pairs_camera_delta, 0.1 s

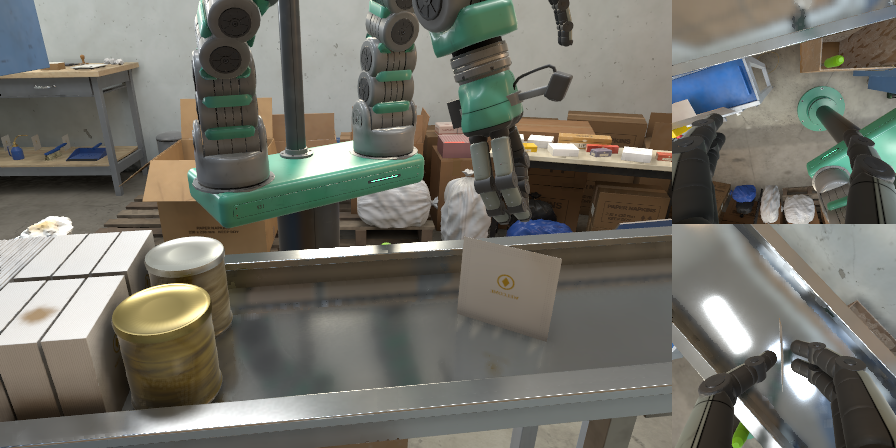R 205 -22 549, 31 93 20, -56 34 -76, 15, tips 0 -17 145, 12 15 147, -12 15 146. L 294 -304 782, 2 92 40, -98 -5 17, 126, tips 0 75 145, 12 -74 147, -12 -74 147. Camera 374, -2 -92 -40

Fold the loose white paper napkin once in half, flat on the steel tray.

R: position x=+0 y=+1 z=+4 rotation rx=+0.0 ry=+0.0 rz=+0.0 grip=+1 thumb thumb_x=+0 thumb_y=+0 thumb_z=+0 index index_x=+0 index_y=+0 index_z=+0 middle middle_x=+0 middle_y=+0 middle_z=+0
